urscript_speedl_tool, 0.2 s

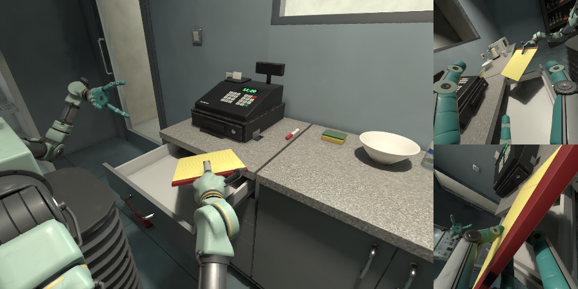R -38 393 543, -11 17 98, 7 98 -16, 3, tips 0 -11 146, 7 7 144, -3 8 146. L -418 275 878, 88 7 -46, -46 -5 -89, 142, tips 0 82 147, 71 -41 147, -71 -41 147. Camera 1372, -1 48 88, 100 3 0

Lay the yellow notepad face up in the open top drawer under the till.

speedl(in_tool([-0.127, -0.016, 0.203, -0.10, -0.69, -0.10]), a=5) # right
rq_move(186) # right
set_thumb([0.000, 0.000, 0.000]) # right
set_index([0.000, 0.000, 0.000]) # right
set_middle([0.000, 0.000, 0.000]) # right
speedl(in_tool([0.000, 0.000, 0.000, 0.00, 0.00, 0.00]), a=5) # left
rq_move(0) # left
set_thumb([0.000, 0.000, 0.000]) # left
set_index([0.000, 0.000, 0.000]) # left
set_middle([0.000, 0.000, 0.000]) # left
